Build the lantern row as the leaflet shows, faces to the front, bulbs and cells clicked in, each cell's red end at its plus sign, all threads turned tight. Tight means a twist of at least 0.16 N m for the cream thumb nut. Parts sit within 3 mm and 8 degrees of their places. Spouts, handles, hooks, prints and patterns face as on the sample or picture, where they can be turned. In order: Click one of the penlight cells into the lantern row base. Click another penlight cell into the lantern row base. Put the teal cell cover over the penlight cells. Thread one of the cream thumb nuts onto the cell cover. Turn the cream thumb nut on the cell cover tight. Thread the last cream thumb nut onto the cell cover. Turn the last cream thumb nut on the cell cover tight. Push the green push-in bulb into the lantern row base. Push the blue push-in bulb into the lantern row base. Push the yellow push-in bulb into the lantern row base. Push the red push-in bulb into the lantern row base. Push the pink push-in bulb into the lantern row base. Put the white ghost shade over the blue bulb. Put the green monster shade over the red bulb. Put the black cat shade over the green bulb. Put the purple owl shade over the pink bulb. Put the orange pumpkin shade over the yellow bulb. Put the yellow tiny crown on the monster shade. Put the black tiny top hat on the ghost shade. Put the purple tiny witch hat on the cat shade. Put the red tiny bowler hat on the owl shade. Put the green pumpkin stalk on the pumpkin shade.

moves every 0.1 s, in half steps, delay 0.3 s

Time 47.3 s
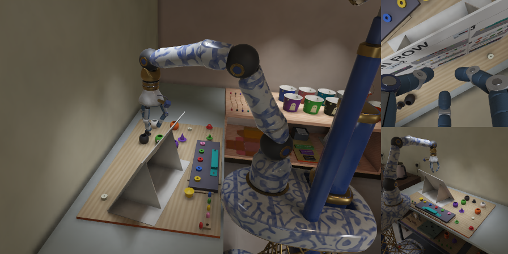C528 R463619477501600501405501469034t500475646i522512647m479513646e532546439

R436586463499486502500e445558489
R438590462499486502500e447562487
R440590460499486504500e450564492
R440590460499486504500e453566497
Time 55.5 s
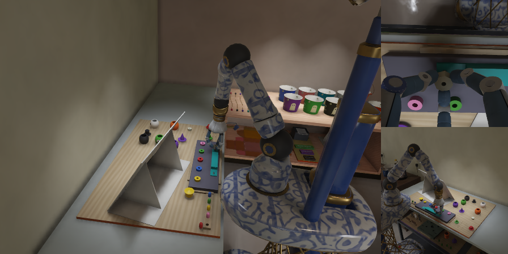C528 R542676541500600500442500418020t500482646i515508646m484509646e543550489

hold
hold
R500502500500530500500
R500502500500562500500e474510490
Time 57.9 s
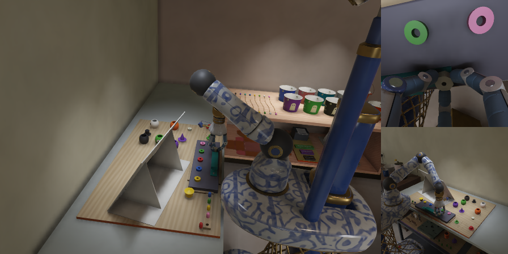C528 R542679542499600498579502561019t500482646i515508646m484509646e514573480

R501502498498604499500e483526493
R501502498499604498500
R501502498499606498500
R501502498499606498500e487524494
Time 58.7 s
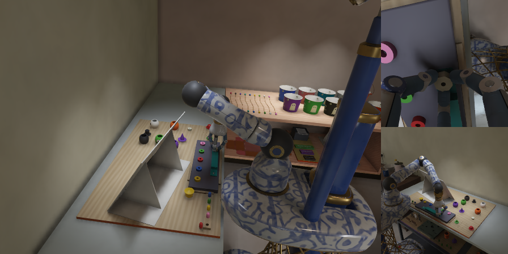C528 R542679541499600500561500421019t500482646i514508646m484509646e507583476

R500502500499578498500e493518496
R502502501498552499500
R500502500500528500500i492492495
hold
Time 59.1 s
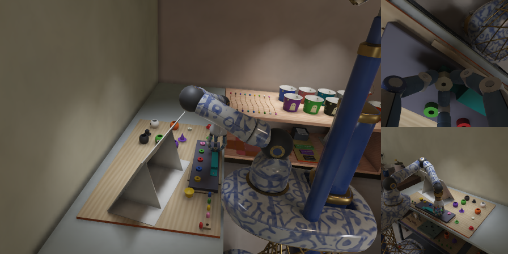C528 R542679541499600500486500401019t500482646i514509646m483509646e505588475

hold
Rt500507498i494494497m507494497
R501500502t500502499i498498499m502498499
R501498502t500499500i501500500m499500500
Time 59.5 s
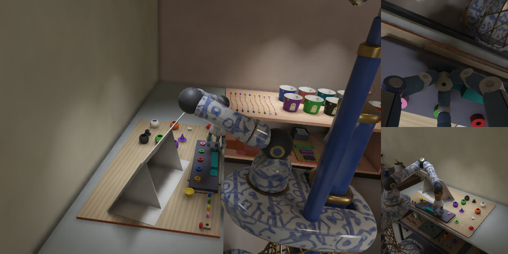C528 R542679541499600500473500404020t500482646i515509646m483509646e505588474

R502496501t500499500i501500500m499500500
R500490500t500498500i501500500m499500500
R500488500500494500500t500497500i502501500m498501500
R500492500500466500500t500495500i506503500m496502500
R500496500502434501500e504492501
R499498502502410501500t500497500m498501500
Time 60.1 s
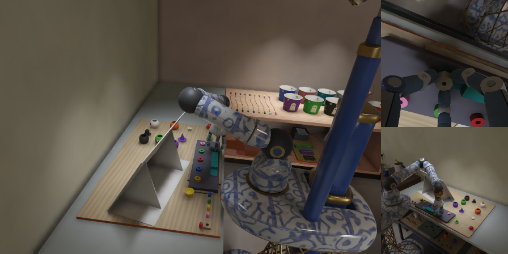C528 R542678541499600500474500404024t500480647i516510647m481510647e505587474

R499500502500396500500
R500500500500390500500e512478508
R500500500502388501500
R500500500502388501500e513478506
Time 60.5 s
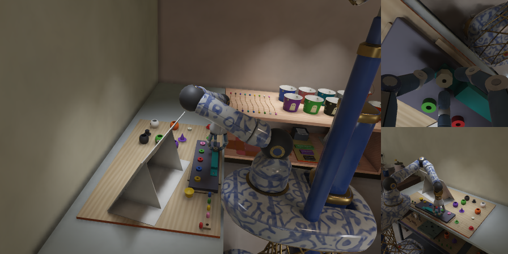C528 R542677541499600501517501401033t500475647i521512647m478512647e506585474

R500500500499388502500
R500500500499386502500e516476509
R500498500500388500500
R500498500500388500500m500501500
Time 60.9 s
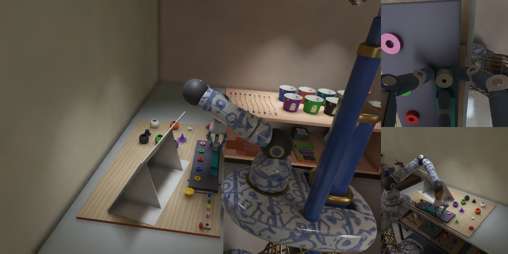C528 R542677542499600500584501446034t500475647i522513647m478512647e509580476

R500500500499388502500e518474509
R500500500499388502500
R498500499502388501500
R500498500502388501500e523472506
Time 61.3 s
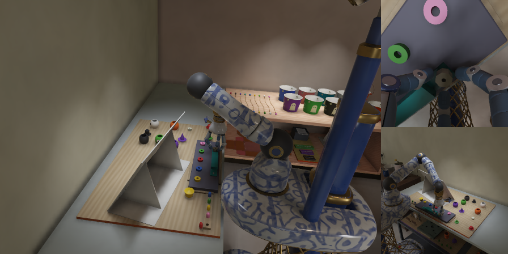C528 R542677541499600499593501537034t500475647i522513647m478513647e513573478

R500498500500388500500
R500500500500388500500
R500500500499388502500e526474510
R500498500499388502500
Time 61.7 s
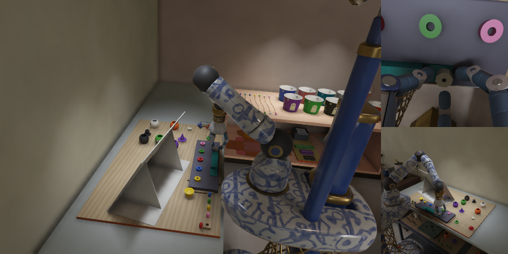C528 R542677541500600499544501590035t500475647i522513647m478513647e517568479

R498500499500388500500t500503500i497499500m502498500
R500500500500388500500t500503499i496498498m503498499
R500500500500388500500t500506498i491495497m508495497e534476512
R500502500500388500500t500501500i498499500m501499500
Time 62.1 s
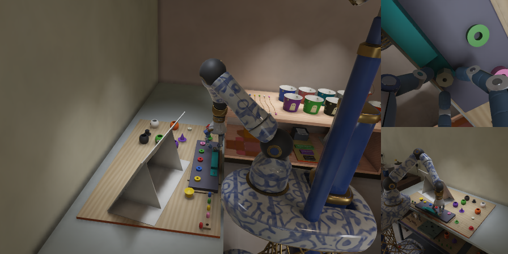C528 R542677542501600500453501588034t500475647i522513647m478513647e525560482

R501506498500388500500t500503500i497498499m503498499
R501506498499388502500t500498501i504502501m497501501e534484518
R500506500499388502500i505501502m498501501
R502506501500388500500
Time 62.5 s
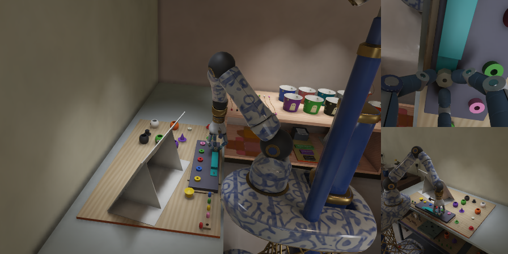C528 R542678542501600501403501523024t500479646i516510645m483510645e533555486

R500502500500394500500i502500501
R501500498500416500500
R500500500502444501500t500502500i497498499m502499500
R500500500500474500500t500504500i495497499m504498500
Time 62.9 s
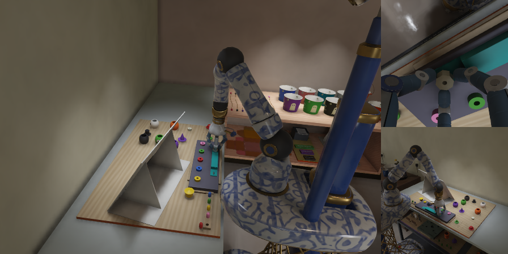C528 R542679542501600501417501444028t500478646i520511647m481511646e541552490

R500500500500492500500t500504500
Rt500504500i496498500m504498500
Rt500500499i498500499m502499499
Rt500503498i494497497m506497497
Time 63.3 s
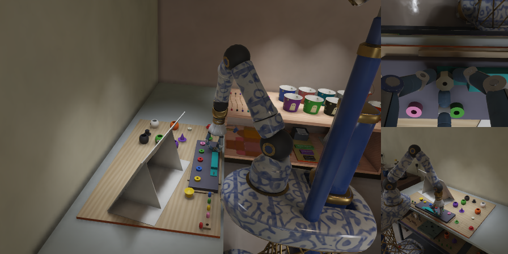C528 R542679542500600501442501419024t500480646i518510646m482510646e544551491

Rt500507497i490495495m510495495
Rt500505498i492496496m507496496
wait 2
R500498500500530500500m507496497e483504493
R500498500500564500500
R500500500500586500500
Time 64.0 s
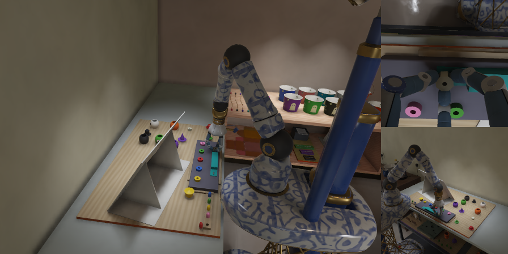C528 R542679541500600501442501418020t500482646i516509646m484509646e544551491

R500500500500598500500t500506498i491496496m509495496
R500500500500604500500t500507497i490495495m510494495e461518485
R500500500498604499500
R500500500498604499500m510494495
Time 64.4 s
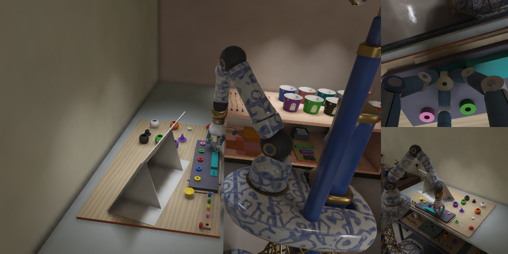C528 R542679541500600501410501456020t500482646i516509646m484509646e538553489

R500500500501604498500
R500500500501604498500i489495495e461524483
R500500500500604500500
R501500502500604500500
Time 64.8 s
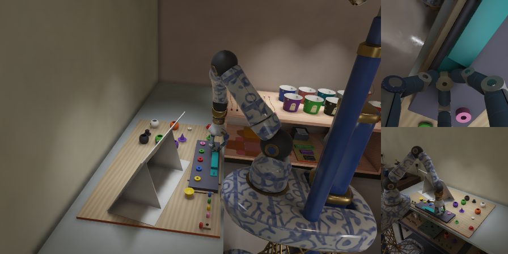C528 R542679541501600500405501532020t500483646i516508646m484509646e530558486

R502500501501604498500e468528489
R502500501501604498500
R502500501500606500500
R502500501500606500500e473528492
